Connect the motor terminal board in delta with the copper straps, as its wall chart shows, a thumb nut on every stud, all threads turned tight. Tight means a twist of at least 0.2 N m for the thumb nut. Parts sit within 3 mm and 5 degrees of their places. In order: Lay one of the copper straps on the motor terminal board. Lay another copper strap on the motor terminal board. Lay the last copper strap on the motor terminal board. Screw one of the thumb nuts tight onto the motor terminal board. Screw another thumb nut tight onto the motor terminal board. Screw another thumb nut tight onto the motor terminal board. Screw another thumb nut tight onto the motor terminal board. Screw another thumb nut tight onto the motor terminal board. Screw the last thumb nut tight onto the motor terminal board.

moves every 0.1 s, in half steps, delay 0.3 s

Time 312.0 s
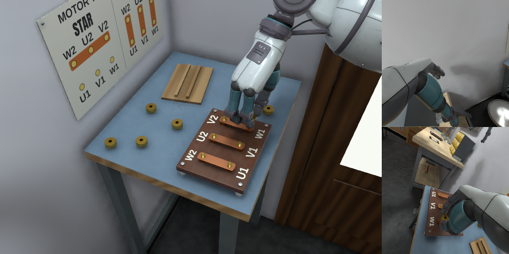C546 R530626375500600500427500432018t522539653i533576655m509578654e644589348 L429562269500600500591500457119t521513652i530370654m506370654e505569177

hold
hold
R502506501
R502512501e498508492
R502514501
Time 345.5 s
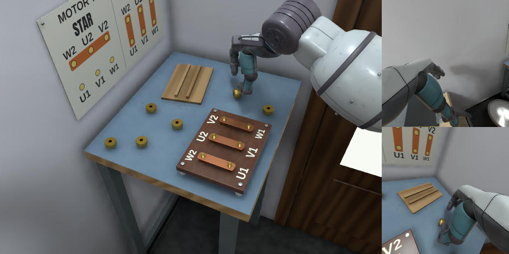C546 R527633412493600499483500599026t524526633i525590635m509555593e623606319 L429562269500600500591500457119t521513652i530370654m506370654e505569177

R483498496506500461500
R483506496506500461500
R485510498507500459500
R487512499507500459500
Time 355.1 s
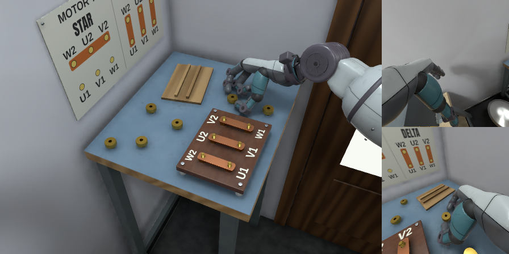C546 R523645408440577479467500594026t524526633i525590635m509555593e639614308 L429562269500600500591500457119t521513652i530370654m506370654e505569177

R502480504514472493500
R502486504514466493500
R501486503514464493500
R499482502515464491500
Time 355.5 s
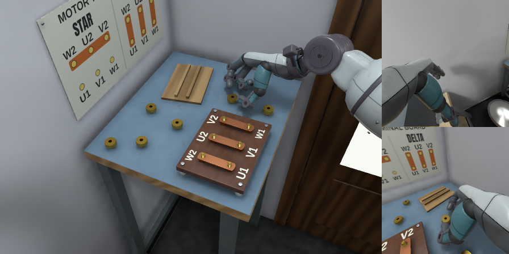C546 R524640408443579478459497591026t524526633i525590635m509555593e642612314 L429562269500600500591500457119t521513652i530370654m506370654e505569177

R500484500517464492500
R500484500517466492500
R497484501515466491500
R496484502515464491500
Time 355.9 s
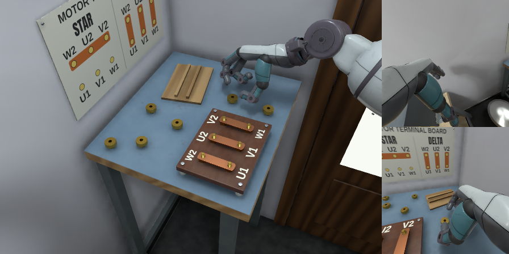C546 R525637408455585474438490578026t524526633i525590635m509555593e647607325 L429562269500600500591500457119t521513652i530370654m506370654e505569177

R497486501514464493500
R498484499514466493500
R497484498515466491500
R497484498515466491500
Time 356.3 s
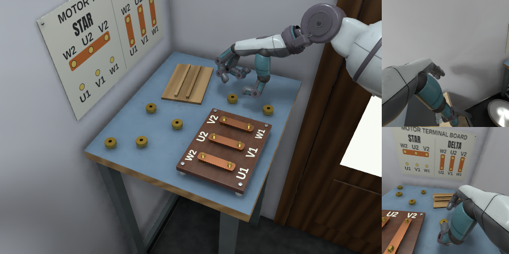C546 R525635408466591475420486559026t524526633i525590635m509555593e649600335 L429562269500600500591500457119t521513652i530370654m506370654e505569177

R497484498515466491500
R496484500515466491500
R495484497515464491500
R497484498515466491500
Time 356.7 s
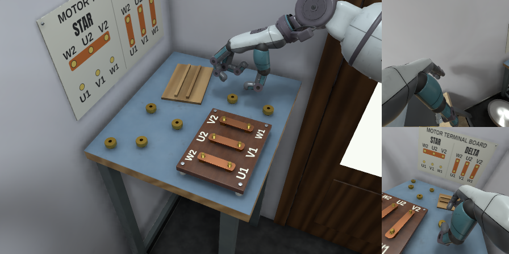C546 R524632408477595479408486536026t524526633i525590635m509555593e648594343 L429562269500600500591500457119t521513652i530370654m506370654e505569177

R497486498515466491500
R497486498515466491500
R497484498515466491500
R498486496515466491500
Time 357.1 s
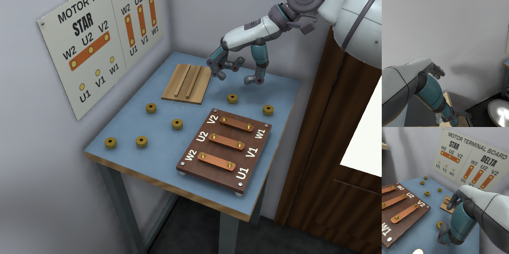C546 R524629408489599487401490508026t524526633i525590635m509555593e645588349 L429562269500600500591500457119t521513652i530370654m506370654e505569177

R498486496515466491500
R496488495512472493500
R497490498509480494500
hold
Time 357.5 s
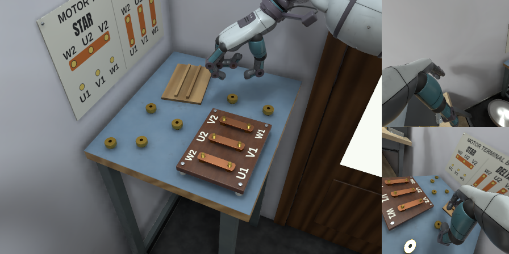C546 R524626408496600495401496486026t524526633i525590635m509555593e641583354 L429562269500600500591500457119t521513652i530370654m506370654e505569177

R502498501501496498500
hold
R500500500
hold
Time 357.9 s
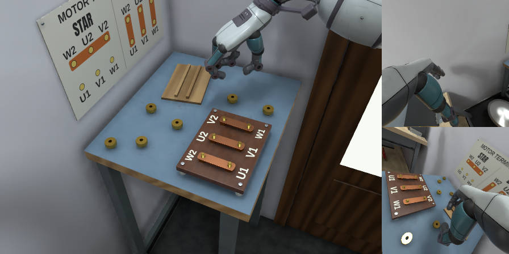C546 R523624407500600501403500474026t524526633i525590635m509555593e639581356 L429562269500600500591500457119t521513652i530370654m506370654e505569177

hold
hold
Rt501498505i500504507m499500505
Rt501487515i501516516m499502524
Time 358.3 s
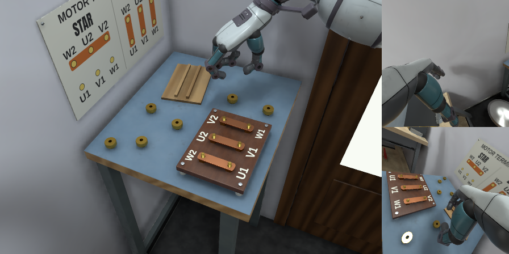C546 R524624407500600500404500474026t524526633i525590635m509555593e639581356 L429562269500600500591500457119t521513652i530370654m506370654e505569177

Rt502474520i506530518m498528550
Rt498467513i508531510m500566553
Rt498474503i506516502m502563532
Rt497487498i504505499m503545508
Rt498495499i502503500m501520500
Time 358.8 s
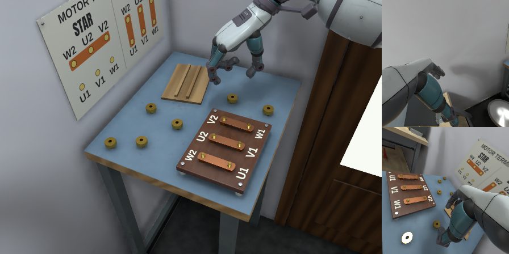C546 R524624407500600500403500474066t525506652i528617655m506569635e639581356 L429562269500600500591500457119t521513652i530370654m506370654e505569177

Rt499498499
Rm500503500
R500502500t500506501i500495501m500499500
R500512500t500510502i500492501m500495500
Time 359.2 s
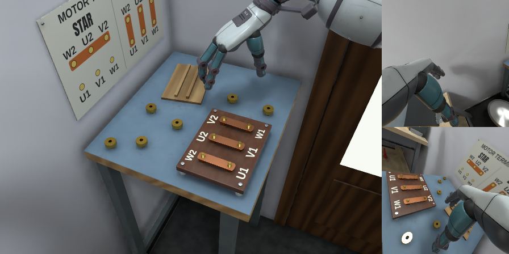C546 R524624407500600500404500474119t522487652i533628654m509629655e639581356 L429562269500600500591500457119t521513652i530370654m506370654e505569177

R500524500t499512501i500489501m500492500
R500530500t499512501i500490500m500490500
R500526500t500511500i500490500m500489500
R500516500t500511500i500490500m500489500
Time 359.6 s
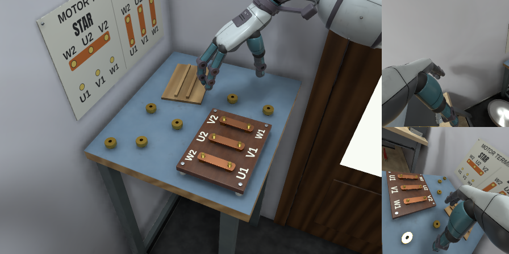C546 R524626407500600500403500474110t522494653i533622655m509627655e639581355 L429562269500600500591500457119t521513652i530370654m506370654e505569177

R500508500t500511500i500490500m500489500
Rt500511500i500490500m500489500
Rt500510500i500489500m500489500
Rt500509500i500489500m500490500
